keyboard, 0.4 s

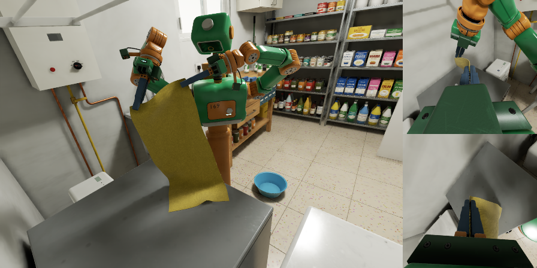R -213 164 537, -31 78 -54, -5 56 83, 2. L -68 124 609, -94 30 -13, -10 14 99, 2. Camera 510, -4 46 89, 100 9 0

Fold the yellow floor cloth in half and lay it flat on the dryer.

R> a15 r25 w4 i5 q12 j11 x2 L> a17 r11 w22 k3 e2 j1 x2
